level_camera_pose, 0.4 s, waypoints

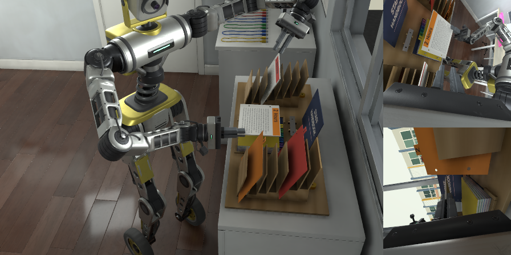R 128 914 1119, 100 1 -4, -1 100 -9, 3. L 286 732 1378, -53 71 -46, -83 -55 12, 14. Base. Camera 1894, -3 62 78, 100 5 0
R532729530600501496499600491003 L571683594447571454417445512014 B500500500

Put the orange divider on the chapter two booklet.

R533734533600501496499600492000 L568686578451571450414451513014
